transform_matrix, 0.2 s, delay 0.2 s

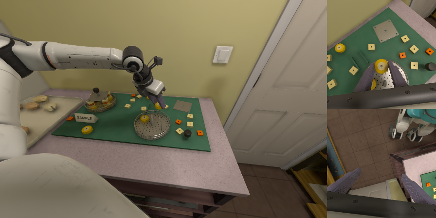R 400 -300 263, 0 0 -100, 0 100 0, 128. L 507 293 105, 43 -5 -90, -12 -99 0, 43. Base. Head 32 39. Camera 143 45 431, 66 41 -63, 52 -85 0
right matrix: -1.000 -0.001 -0.002 0.400 -0.001 1.000 -0.002 -0.300 0.002 -0.002 -1.000 0.263; gripper: 0.128
left matrix: 0.894 -0.117 0.433 0.507 -0.104 -0.993 -0.054 0.293 0.436 0.003 -0.900 0.105; gripper: 0.043
base: 0.000 0.000 0.000
head: 0.550 0.682

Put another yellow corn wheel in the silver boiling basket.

right matrix: -1.000 -0.001 -0.002 0.400 -0.001 1.000 -0.002 -0.300 0.002 -0.002 -1.000 0.262
left matrix: 0.895 -0.118 0.430 0.506 -0.105 -0.993 -0.054 0.293 0.433 0.003 -0.901 0.099; gripper: 0.037
